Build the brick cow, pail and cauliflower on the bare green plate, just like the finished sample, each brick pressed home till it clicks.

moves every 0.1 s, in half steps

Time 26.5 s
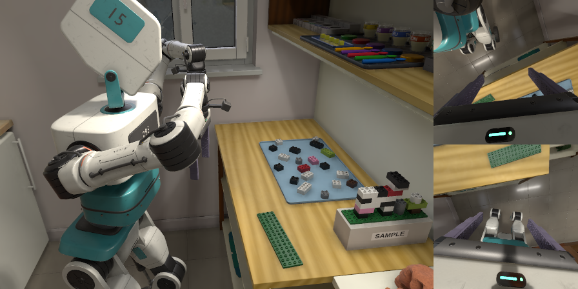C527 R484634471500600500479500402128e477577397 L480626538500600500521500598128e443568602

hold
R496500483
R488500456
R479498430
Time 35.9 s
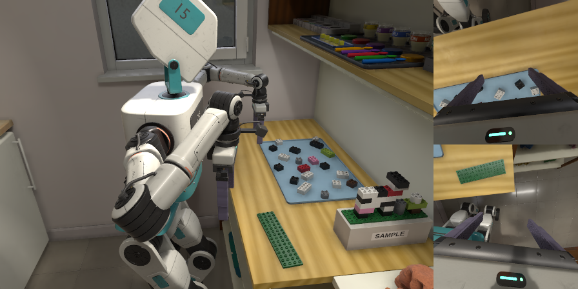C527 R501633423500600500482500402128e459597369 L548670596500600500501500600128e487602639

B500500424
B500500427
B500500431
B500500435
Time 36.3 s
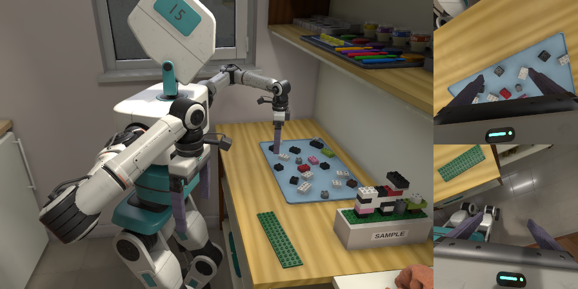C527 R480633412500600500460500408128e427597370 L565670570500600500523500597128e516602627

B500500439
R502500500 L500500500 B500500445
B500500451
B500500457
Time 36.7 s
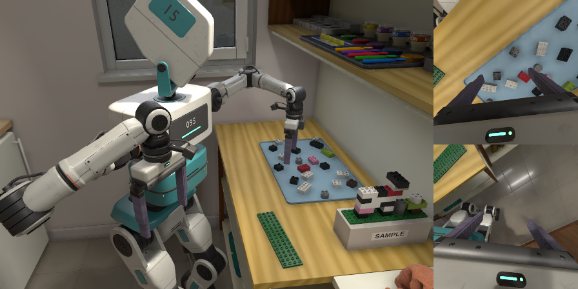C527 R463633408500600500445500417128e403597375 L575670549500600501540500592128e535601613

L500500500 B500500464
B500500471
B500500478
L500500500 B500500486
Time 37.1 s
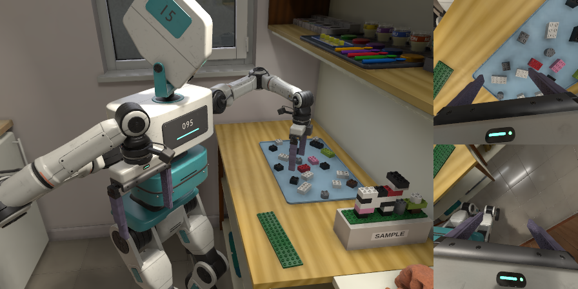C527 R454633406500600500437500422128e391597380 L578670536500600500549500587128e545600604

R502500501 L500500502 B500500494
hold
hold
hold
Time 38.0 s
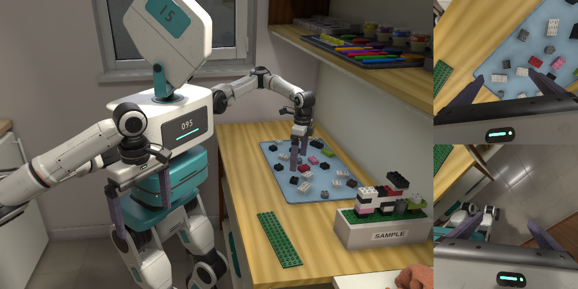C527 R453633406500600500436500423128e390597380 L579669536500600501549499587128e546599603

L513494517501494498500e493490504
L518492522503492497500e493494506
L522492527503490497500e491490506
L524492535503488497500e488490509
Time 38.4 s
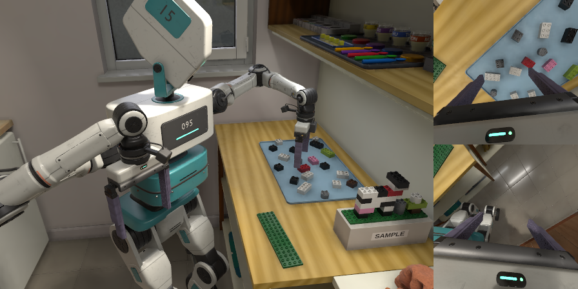C527 R453633406500600500436500423128e390597380 L583668542502600503543496590128e544597604

L525490541503486497500e486492510
L526488545503484495500e484492510
L523490550503482497500e479494516
L522492554501480498500e477496516
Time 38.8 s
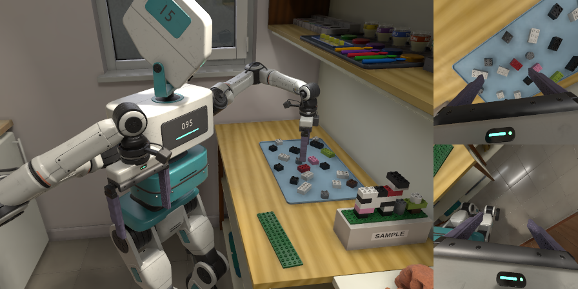C527 R453633406500600500436500423128e390597380 L589665552504600505530494595128e540595607

L519494557501480498500e475498517
L515496556501480498500e475502517
L510498555500480500500e477510516
L507504552498480501500e475510517
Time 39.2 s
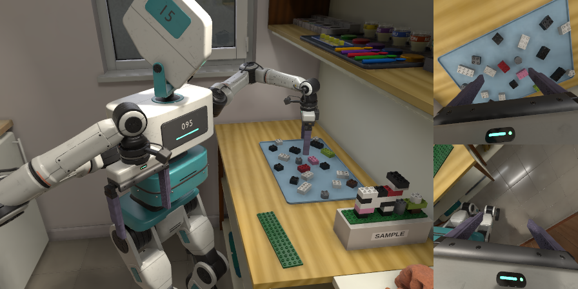C527 R453633406500600500436500423128e390597380 L592665564504600505515494599128e534596611

L504508548498480501500e475512517
L501510543496482501500e479516514
L499510537496484501500e482514511
L498512532497486503500e484518510
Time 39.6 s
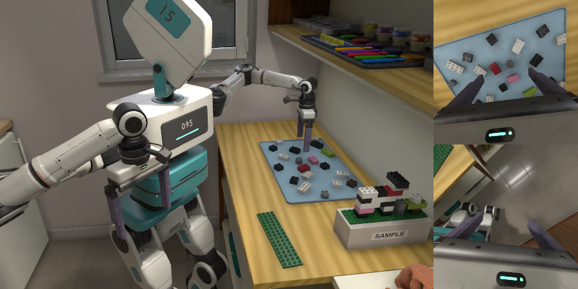C527 R453633406500600500436500423128e390597380 L592667574502600503501497600128e529599614

L496512526497490503500e487514507
L497510519497492503500e487512507
L495508514499494502500e493508504
L498506509498496501500e493504504
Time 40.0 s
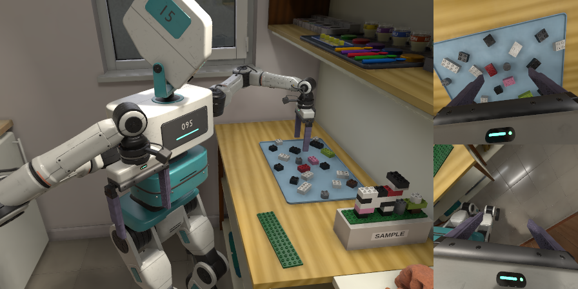C527 R453633406500600500436500423128e390597380 L591669578500600500496500600128e527601615

L499504504e495506503
hold
hold
hold
hold
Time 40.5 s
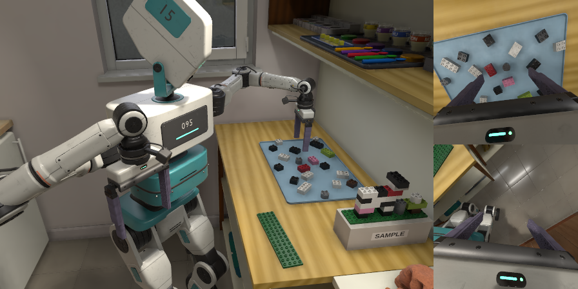C527 R453633406500600500436500423128e390597380 L591670578500600500495500600128e526602616

L501540502500500500460
L501578504500500500460
L501580504502500501460
L501560502502498499460
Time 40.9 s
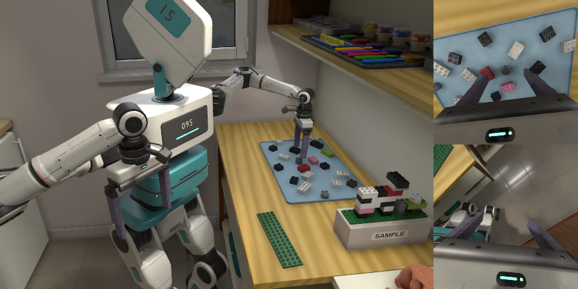C527 R453633406500600500436500423128e390597380 L592682579499600500495499600092e528602615

L498532501499500498460
L498508501500500500462
L500498500500500500500
hold
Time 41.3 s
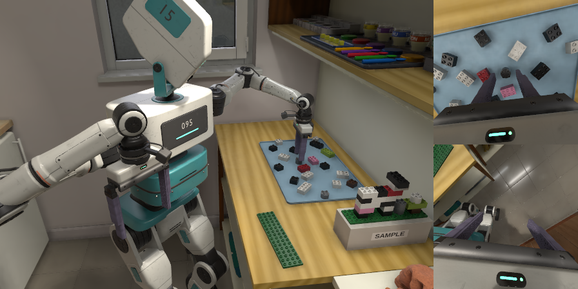C527 R453633406500600500436500423128e390597380 L591686579500600501495499600050e528602615

hold
hold
L500518500
L500534500500500500470
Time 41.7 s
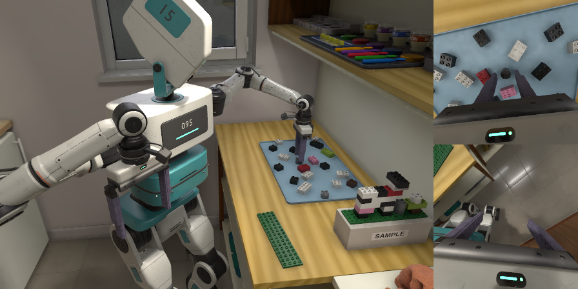C527 R453633406500600500436500423128e390597380 L591689579500600500495500600050e528602615

L500532500
L500520500
L500510500
hold
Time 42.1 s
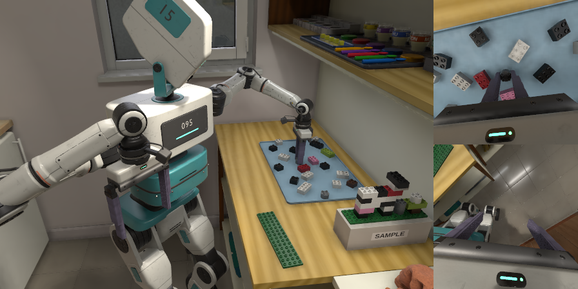C527 R453633406500600500436500423128e390597380 L592693579500600501495499600030e530602614

L500502500
hold
hold
L499470496
L496442485500504500500e486506508
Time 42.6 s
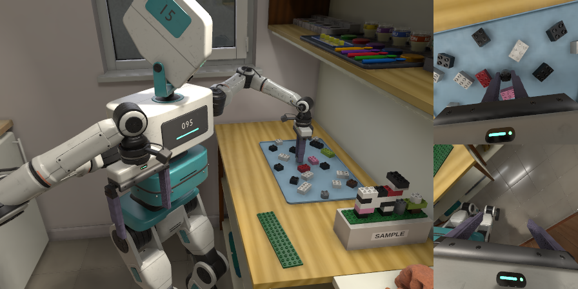C527 R453633406500600500436500423128e390597380 L591688578500600500495500600030e529601614

L482450447500516500500
L469474407500526500500
L464492387501532502500
L463500384499536502500
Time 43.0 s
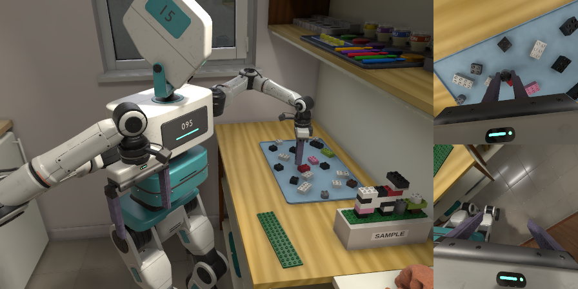C527 R453633406500600500436500423128e390597380 L585683557500600501516499599030e533603612

L461502384498538501500
L461502384498538501500
L463500382498536501500
L463500382499536502500
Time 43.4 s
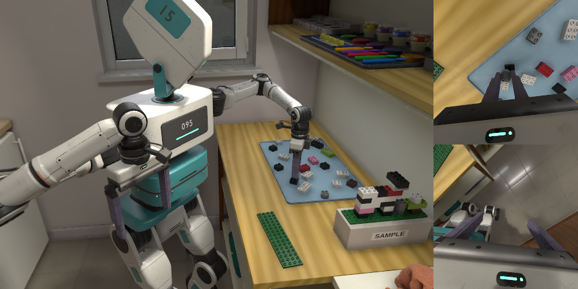C527 R453633406500600500436500423128e390597380 L576683531500600500544500590030e546606602

L463502384500538500500
L462502386500538500500e568516412
L461500384498536501500
L463500384498536501500
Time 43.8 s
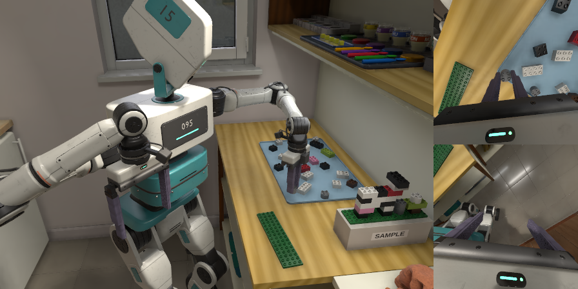C527 R453633406500600500436500423128e390597380 L568683505500600501568499574030e562611583

L461502384498538501500
L463500384498538501500
L463500384498536501500
L463500384498536501500e516504380
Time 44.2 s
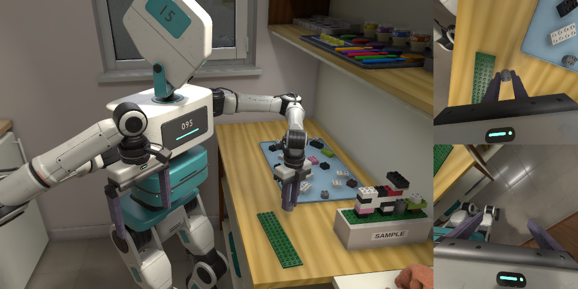C527 R453633406500600500436500423128e390597380 L559684479499600501586500551030e570615556

L463500384498538501500
L462500386498538499500
L463502392498534499500
L468504403498528501500
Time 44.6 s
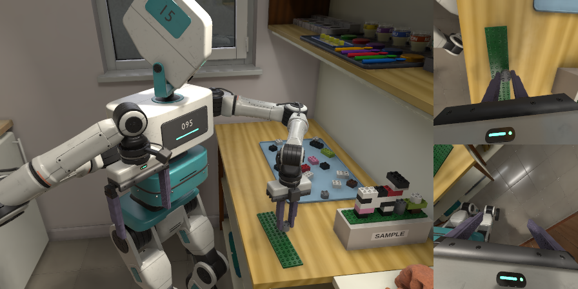C527 R453633406500600500436500423128e390597380 L551684454500600501597500526030e569615530

L477514429498518501500
L488522456498510499500
L495516481
L499506496
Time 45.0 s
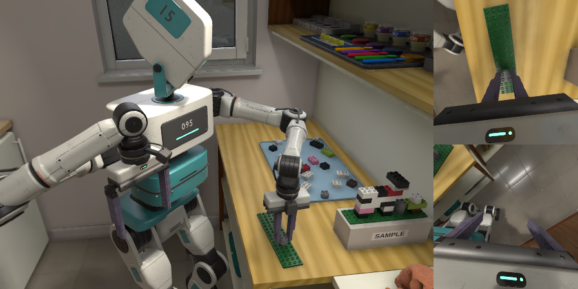C527 R453633406500600500436500423128e390597380 L548687446500600500598500519030e566617519

hold
hold
L504510499500498500500
L507520496
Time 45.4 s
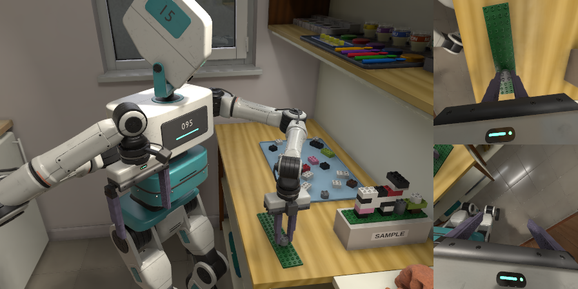C527 R453633406500600500436500423128e390597380 L549689446500600500598500520030e566617519

L505518497500498500500
L502508499
L500502500
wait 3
L498500501
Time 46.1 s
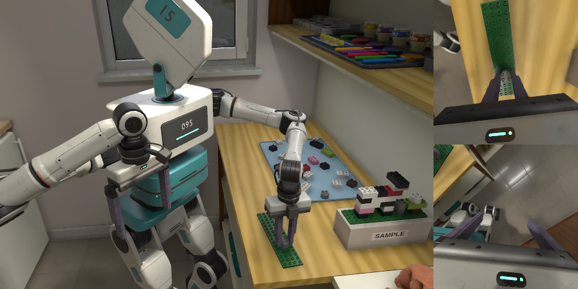C527 R453633406500600500436500423128e390597380 L549690445500600500598500521030e566618519

hold
hold
hold
L500504500
L502510499
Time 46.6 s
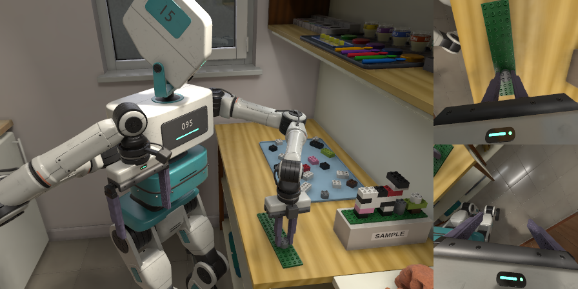C527 R453633406500600500436500423128e390597380 L549691446500600500598500521030e566619519

L500522500
L500532500502500499500
L500530500
hold
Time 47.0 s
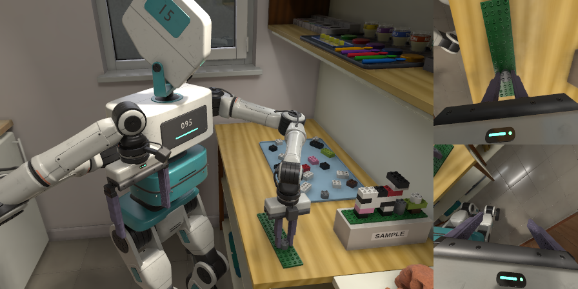C527 R453633407500600500436500423128e390597380 L549692445500600500598500521030e565619518

hold
hold
L500516500
L500506500500500500521
L500502500
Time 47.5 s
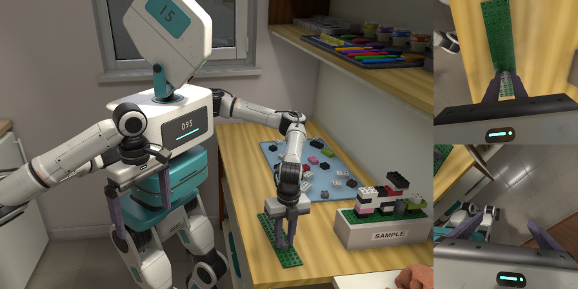C527 R453633406500600500436500423128e390597380 L549692445500600500598500521030e566619518

hold
hold
hold
hold
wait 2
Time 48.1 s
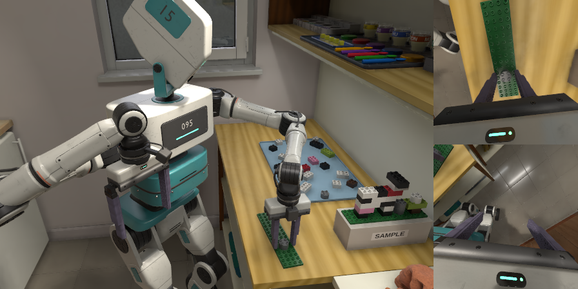C527 R453633406500600500436500423128e390597380 L549692445500600500598500521051e566619519

L511494534
L523490572500494500500
L531486602498482501500
L535484619500472500500
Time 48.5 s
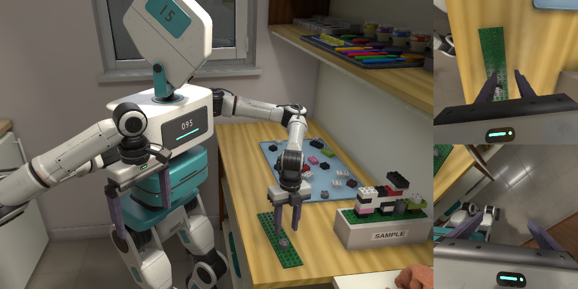C527 R453633406500600500436500423128e390597380 L554690463500600499596500530051e570618533

L539482624502464501500
L539482626502460501500
L538482629502458501500
L538482629501458502500
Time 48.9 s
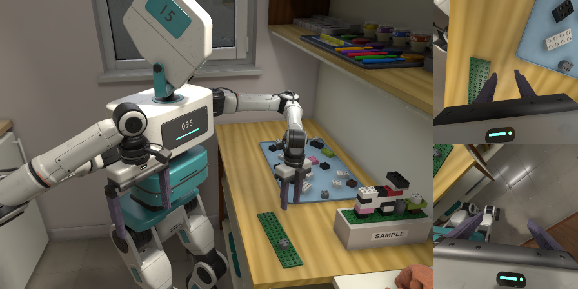C527 R453633406500600500436500423128e390597380 L563685491500600499582500557051e569615563

L537484627500458500500
L539484626502458499500
L539482626502458501500
L537484627502460501500
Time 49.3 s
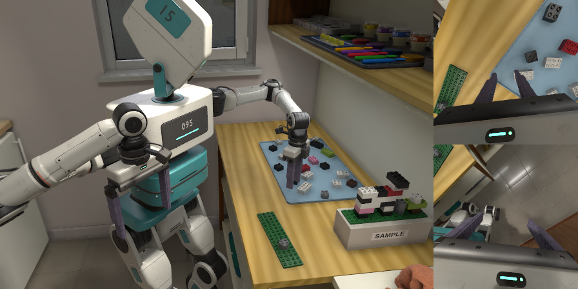C527 R453633406500600500436500423128e390597380 L572682519500600499559501580051e557610590

L535488619502462501500
L531498603502468499500
L521522565502480499500
L509540527502490499500
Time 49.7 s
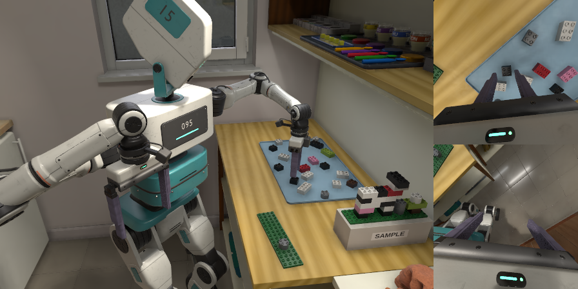C527 R453633406500600500436500423128e390597380 L577684538500600500542500591051e544606605

L502530508502496499500
L500510500
hold
hold
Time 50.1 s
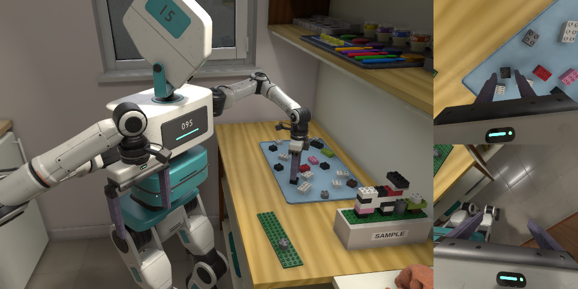C527 R453633406500600500436500423128e390597380 L577687538500600500541500591051e544606604

L501518498500508500500
L501534498500514500470
L500532500500510500500
L500520500500504500500
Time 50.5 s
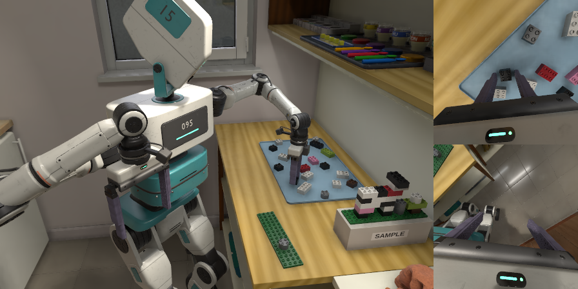C527 R453633406500600500436500423128e390597380 L578692538500600500547500588051e545606603

hold
L500502500
hold
hold
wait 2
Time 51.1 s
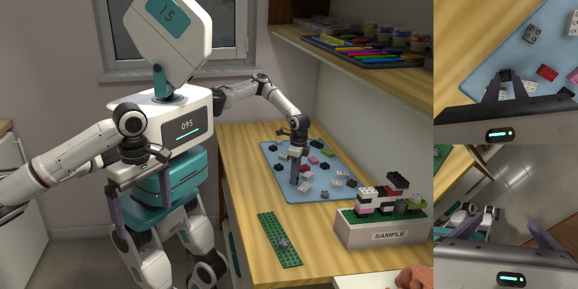C527 R453633406500600500436500423128e390597380 L578693538500600500547500588030e546607603

L499468496500502500500
L494440485500506500500
L479452445500516500500
L464480402500526500500
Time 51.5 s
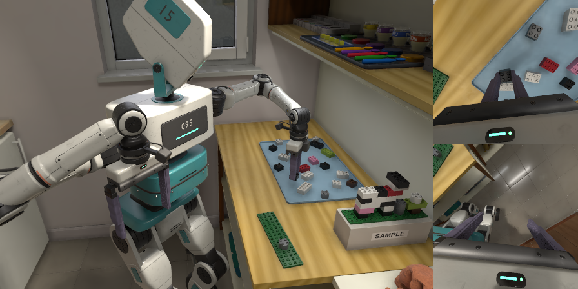C527 R453633407500600500436500423128e390597380 L574684530500600500555500584030e547607602

L457496385500534500500e570518422
L455504384501536502500e569512409
L455504384500538500500e563516401
L454506382498538501500
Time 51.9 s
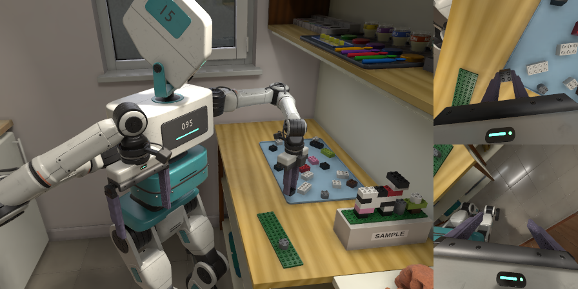C527 R453633406500600500436500423128e390597380 L564684503500600501576499565030e563611581

L457506383498538501500
L457504383498538501500
L454504382498538501500
L455504384498538501500
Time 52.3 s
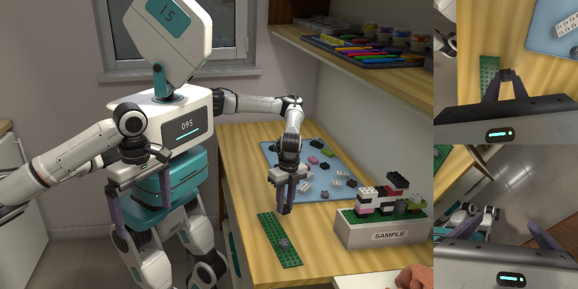C527 R453633406500600500436500423128e390597380 L554685477500600501592500540030e570615553

L459504391498534501500
L464506402498530501500e494498398
L473516429498520499500e491500426
L484524457498510499500e491510457
